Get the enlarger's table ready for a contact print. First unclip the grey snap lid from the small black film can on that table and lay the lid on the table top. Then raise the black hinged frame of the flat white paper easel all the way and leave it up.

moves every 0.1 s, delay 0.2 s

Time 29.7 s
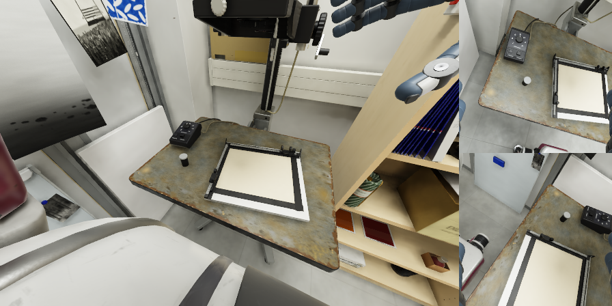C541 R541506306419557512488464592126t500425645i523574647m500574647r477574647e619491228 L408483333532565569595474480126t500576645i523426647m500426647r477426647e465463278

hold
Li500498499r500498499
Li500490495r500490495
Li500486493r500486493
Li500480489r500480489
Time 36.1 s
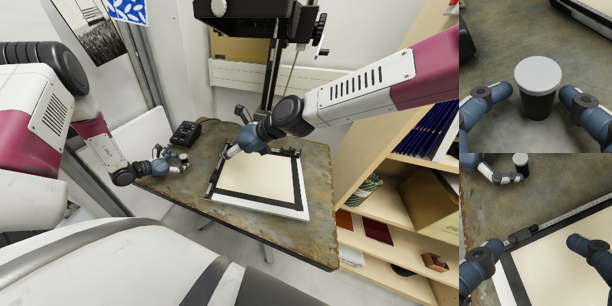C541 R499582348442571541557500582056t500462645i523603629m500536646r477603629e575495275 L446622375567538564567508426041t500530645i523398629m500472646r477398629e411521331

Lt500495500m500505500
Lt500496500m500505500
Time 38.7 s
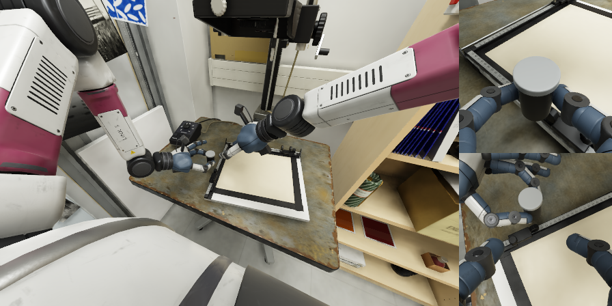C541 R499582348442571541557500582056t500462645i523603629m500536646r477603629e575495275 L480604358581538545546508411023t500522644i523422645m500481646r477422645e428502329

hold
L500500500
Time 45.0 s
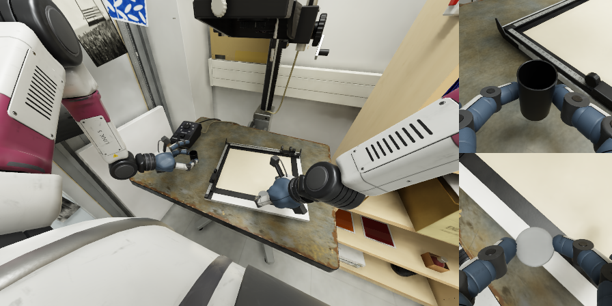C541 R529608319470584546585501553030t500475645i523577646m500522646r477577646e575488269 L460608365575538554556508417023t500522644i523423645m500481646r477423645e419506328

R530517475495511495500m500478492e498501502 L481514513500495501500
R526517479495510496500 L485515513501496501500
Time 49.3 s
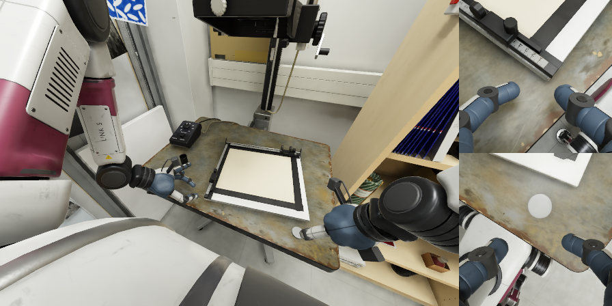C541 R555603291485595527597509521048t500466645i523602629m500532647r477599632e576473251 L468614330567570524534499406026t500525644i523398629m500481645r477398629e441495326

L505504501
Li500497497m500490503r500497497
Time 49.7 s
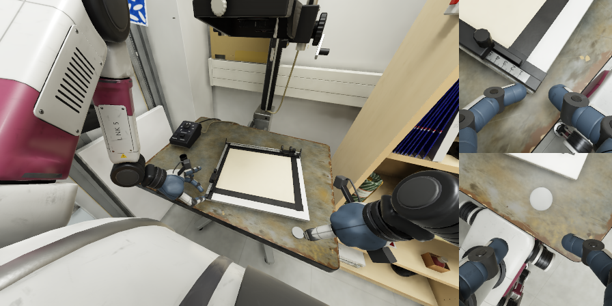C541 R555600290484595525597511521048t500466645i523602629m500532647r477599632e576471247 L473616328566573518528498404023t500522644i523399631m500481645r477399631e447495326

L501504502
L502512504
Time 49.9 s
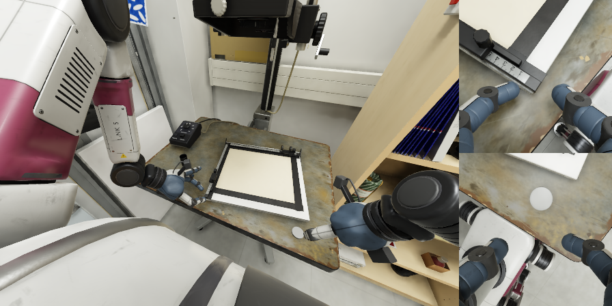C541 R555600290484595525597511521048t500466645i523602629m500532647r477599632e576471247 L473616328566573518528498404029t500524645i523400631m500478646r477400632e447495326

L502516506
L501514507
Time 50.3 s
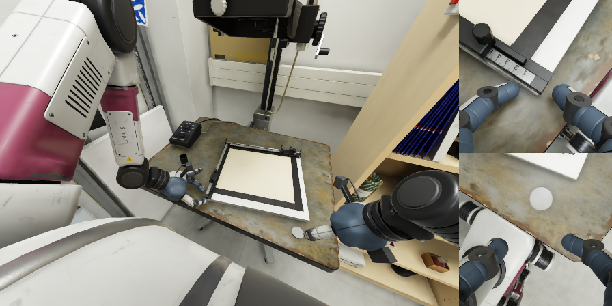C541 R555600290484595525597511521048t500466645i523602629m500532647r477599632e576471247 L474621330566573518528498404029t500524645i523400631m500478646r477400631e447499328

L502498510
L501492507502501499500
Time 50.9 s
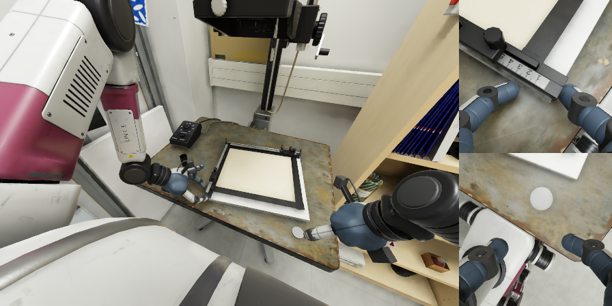C541 R555600290484595525597511521048t500466645i523602629m500532647r477599632e576471248 L475618334568571518526501403035t500530646i523400631m500478646r477400631e447499328

L503469507509501494500t500490498e493480486
L504465509509502493500t500489498
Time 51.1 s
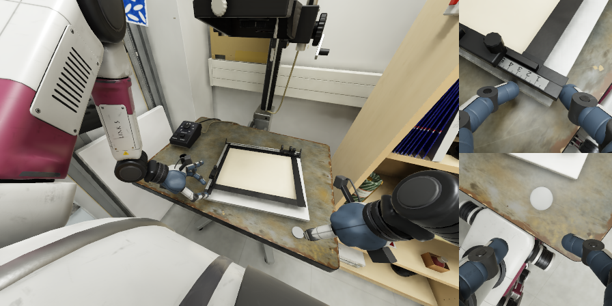C541 R555600290484595525597511521048t500466645i523602629m500532647r477599632e576471248 L475613334570568521524504403035t500530646i523400631m500478646r477400631e445496326

L504461512510502493500t500488498
L504458515511501492500t500487497
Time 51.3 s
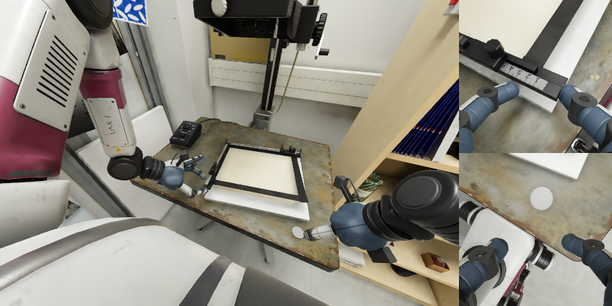C541 R555600290484595525597511521048t500466645i523602629m500532647r477599632e576471248 L475607335573564524523509403035t500530646i523400631m500478646r477400631e444492324

L505455519512501490500t500486497
L506453524512501489500t500485497e487479477
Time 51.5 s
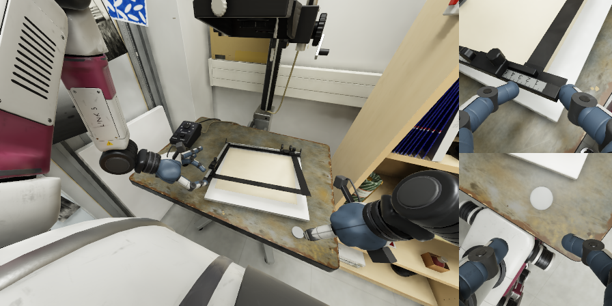C541 R555600290484595525597511521048t500466645i523602629m500532647r477599632e576471248 L476598336577559526522515403034t500530646i523400631m500478646r477399631e442486319

L507453529512500489500t500485497e488483479
L508454534512498489500t500484497e487487482
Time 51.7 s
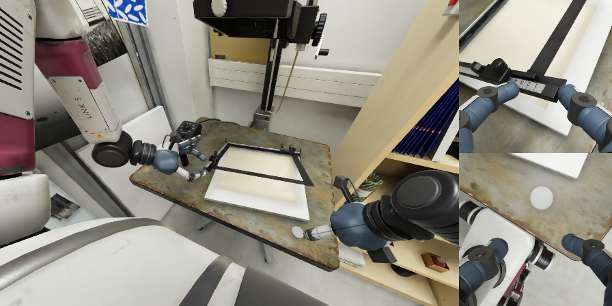C541 R555600290484595525597511521048t500466645i523602629m500532647r477599632e576471248 L477588340581551529521521405033t500529645i523400631m500478646r477399631e438481314

L508457536511498488500e486492488
L507458534510498487500e487495492
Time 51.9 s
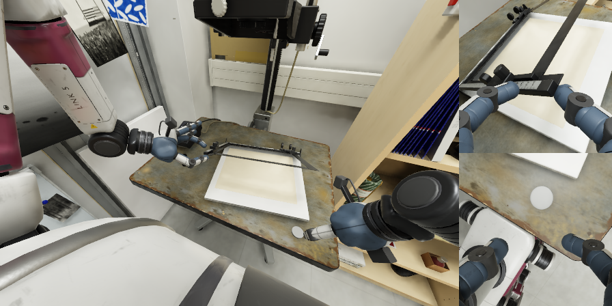C541 R555600290484595525597511521048t500466645i523602629m500532647r477599632e576471248 L478578345585542533523527407027t500522644i523400631m500477646r477399631e436477309

L508459535509498488500t500498499
L509464539507498489500t500501500
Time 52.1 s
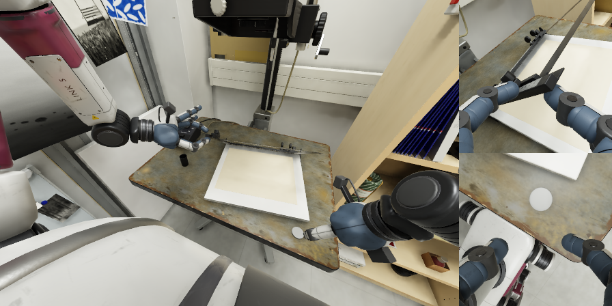C541 R555600290484595525597511521048t500466645i523602629m500532647r477599632e576471247 L479569353587532537527532409020t500516643i523400631m500477646r477399631e433475306

L510468542506498490500t500503501
L510473542506498492500t500505501
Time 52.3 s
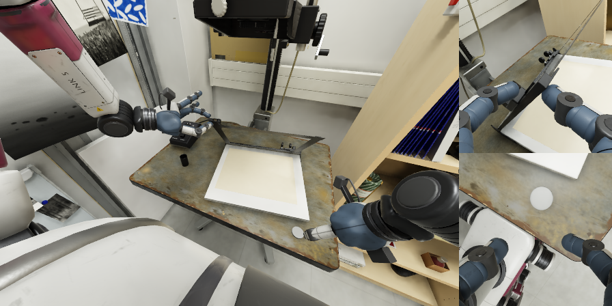C541 R555600290484595525597511521048t500466645i523602629m500532647r477599632e576471248 L481560361589523539530535411019t500515643i523400631m500477646r477399631e431475305

L511478542505498493500t500506501e503509512
L511483542504499495500t500507501e507512516
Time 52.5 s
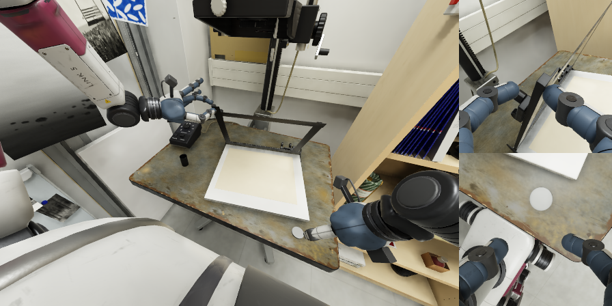C541 R555600290484595525597511521048t500466645i523602629m500532647r477599632e576471248 L484553370590515541533536413021t500516643i523399631m500477646r477399631e429476306

L511487542504500497500t500506501e508513517
L510491541503500498500t500505501
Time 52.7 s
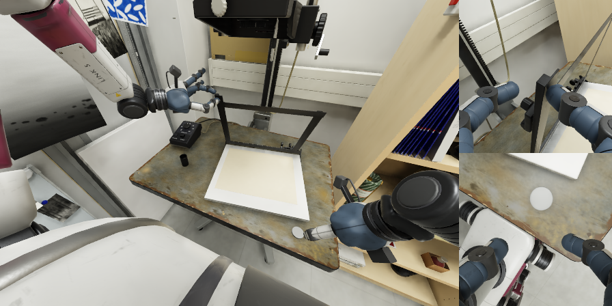C541 R555600290484595525597511521048t500466645i523602629m500532647r477599632e576471248 L486549379590509542536537414024t500520644i523399631m500477646r477399631e430477308

L509494538503499499500t500504501
L509496536502500500500t500503501
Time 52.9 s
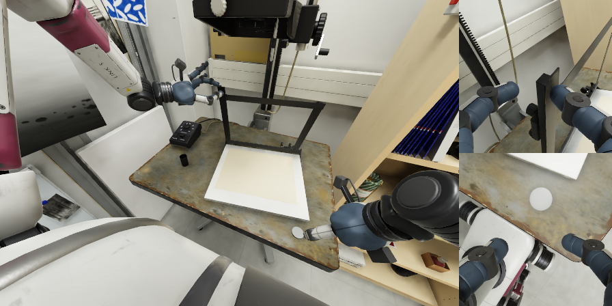C541 R555600290484595525597511521048t500466645i523602629m500532647r477599632e576471247 L488546387591507541536539415028t500523644i523399631m500477646r477399631e431480312

L509498533502500501500
L508499531502500501500t500500501e512515515
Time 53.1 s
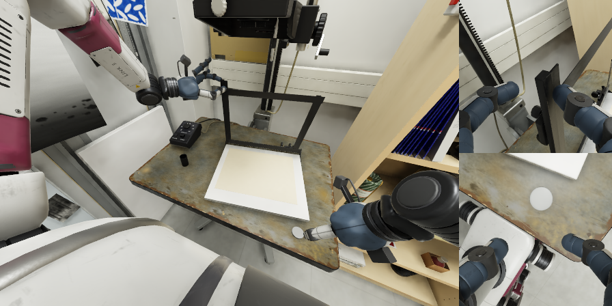C541 R555600290484595525597511521048t500466645i523602629m500532647r477599632e576471248 L490545396591505542536541416030t500525645i523399631m500477646r477399631e433484315

L507499529502500501500t500499500e513515514
L506500526502501502500
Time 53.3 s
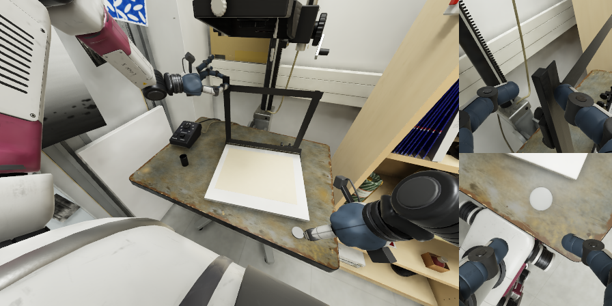C541 R555600290484595525597511521048t500466645i523602629m500532647r477599632e576471248 L492545402591506541535542416031t500526645i523399631m500477646r477399631e435487319

L506501524
L505501521501500501500
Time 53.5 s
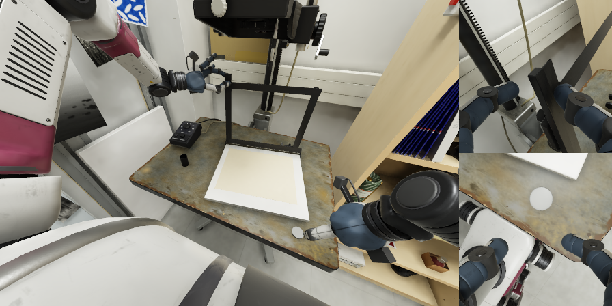C541 R555601290484595525597511521048t500466645i523602629m500532647r477599632e576471248 L494545409591506540534543416031t500526645i523399631m500477646r477399631e438491322

L504501519501500501500
L504501516501500501500t500499500
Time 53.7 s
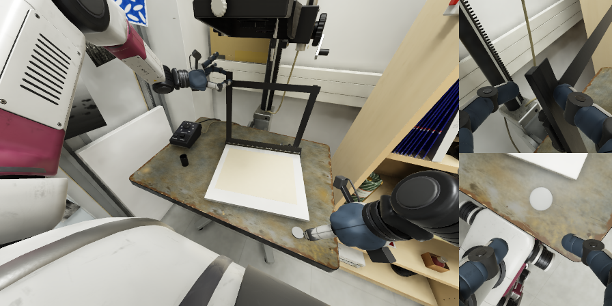C541 R555600290484595525597511521048t500466645i523602629m500532647r477599632e576471248 L495545413592507539533544416030t500526645i523399631m500477646r477399631e439494325

L503501514501500501500
L503501511
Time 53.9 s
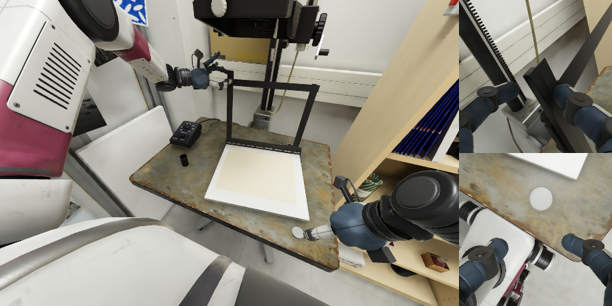C541 R555600290484595525597511521048t500466645i523602629m500532647r477599632e576471248 L496545417592508539532545417030t500526645i523399631m500477646r477399631e440497327

L502501507500500501500
hold
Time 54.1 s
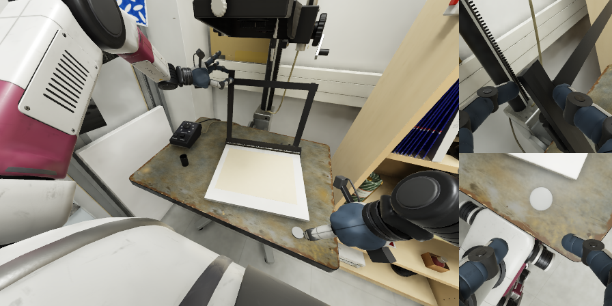C541 R555600290484595525597511521048t500466645i523602629m500532647r477599632e576471248 L496545420592508539531546417030t500525645i523399631m500477646r477399631e441500329

hold
hold
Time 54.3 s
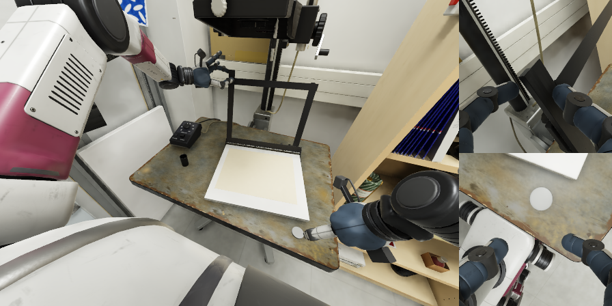C541 R555600290484595525597511521048t500466645i523602629m500532647r477599632e576471248 L497546421592509539531546417029t500525645i523399631m500477646r477399631e442501329

L497498489t500507500m500492500
L494498477t500516500m500484500e495480487
L491498467t500519500m500481500e492476484
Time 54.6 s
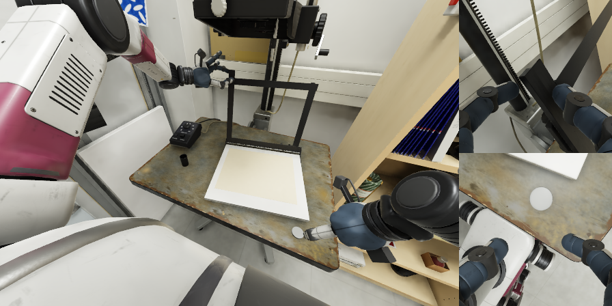C541 R555600290484595525597511521048t500466645i523602629m500532647r477599632e576471248 L497545421592509539531546417029t500525645i523399631m500477646r477399631e442501330

L490500465e490477483
L490501467e489480484
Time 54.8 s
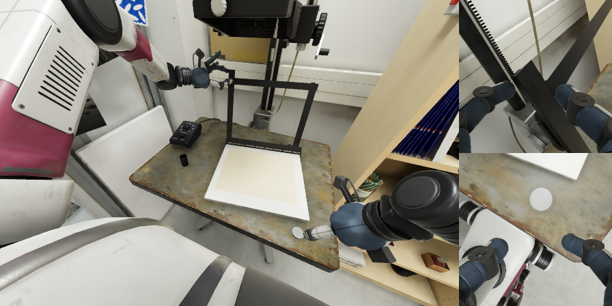C541 R555600290484595525597511521048t500466645i523602629m500532647r477599632e576471247 L495545417592509539531546417041t500530645i523399631m500471647r477399631e441497327

L490502471e490484486
L492502475e492487489
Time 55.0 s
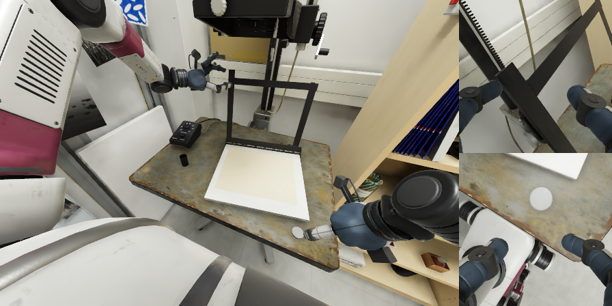C541 R555600290484595525597511521048t500466645i523602629m500532647r477599632e576471247 L493544409592508539532546417062t500540645i523399631m500460647r477399631e438491323

L494501480e494490491
L497501488
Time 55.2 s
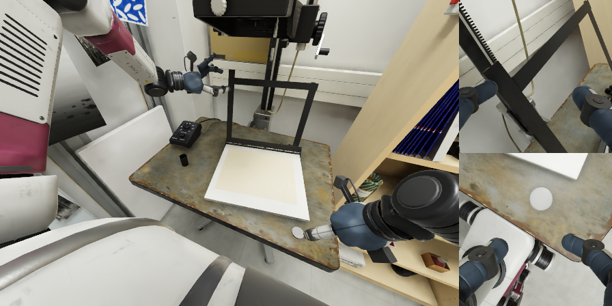C541 R555600290484595525597511521048t500466645i523602629m500532647r477599632e576471247 L491545403591508540532546417068t500543645i523399631m500458647r477399631e436488320

hold
hold
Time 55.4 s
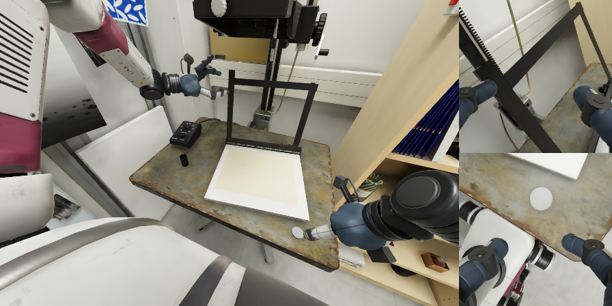C541 R555600290484595525597511521048t500466645i523602629m500532647r477599632e576471248 L490545399591508540532546417068t500544645i523399631m500458647r477399631e435486318

hold
hold
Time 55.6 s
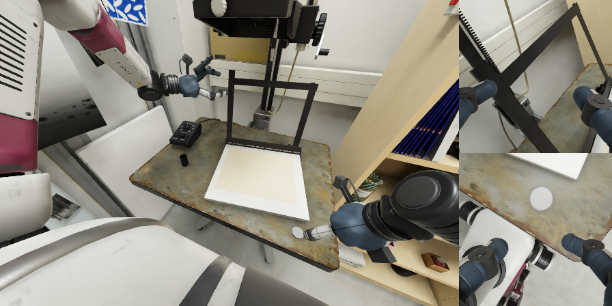C541 R555600290484595525597511521048t500466645i523602629m500532647r477599632e576471248 L490546397592509539531546417069t500544645i523399631m500458647r477399631e435485317

hold
hold
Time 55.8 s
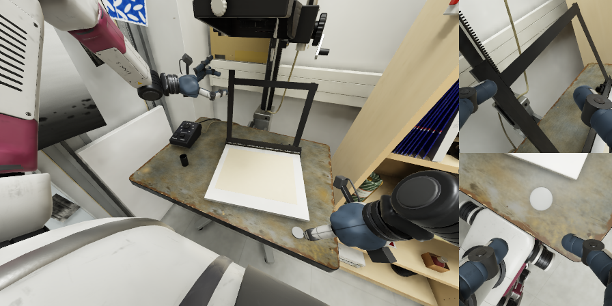C541 R555600290484595525597511521048t500466645i523602629m500532647r477599632e576471248 L490545397592509539531546417069t500544645i523399631m500458647r477399631e435485317

hold
hold
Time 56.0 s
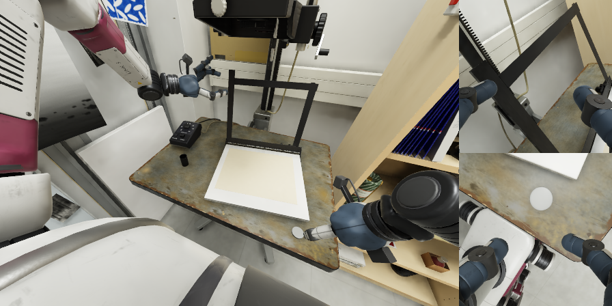C541 R555600290484595525597511521048t500466645i523602629m500532647r477599632e576471248 L490545397592509539531546417069t500544645i523399631m500458647r477399631e435485317

hold
hold
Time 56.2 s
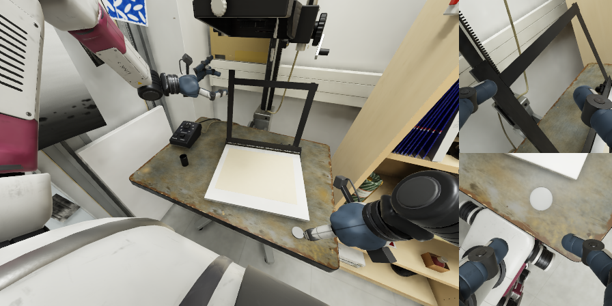C541 R555600290484595525597511521048t500466645i523602629m500532647r477599632e576471248 L490546397592509539531546417069t500544645i523399631m500458647r477399631e435485317

hold
hold
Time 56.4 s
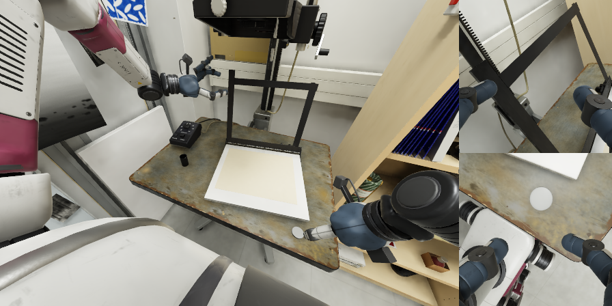C541 R555600290484595525597511521048t500466645i523602629m500532647r477599632e576471248 L490546397592509539531546417069t500544645i523399631m500458647r477399631e435485317

done
